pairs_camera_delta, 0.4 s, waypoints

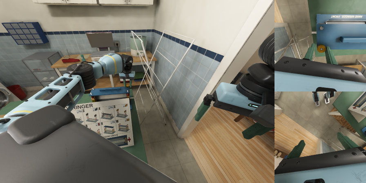R 247 97 268, 0 77 64, -89 -29 35, 110. L -76 -50 749, -1 78 63, -99 -8 9, 35. Base. Head 27 40. Camera 1439, 0 -77 -64

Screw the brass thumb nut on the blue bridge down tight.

R: position x=+0 y=+0 z=+0 | L: position x=-1 y=+0 z=+1 rotation rx=+0.7 ry=-36.6 rz=-30.2 | base forward=+0 left=+0 turn_left=+0.0
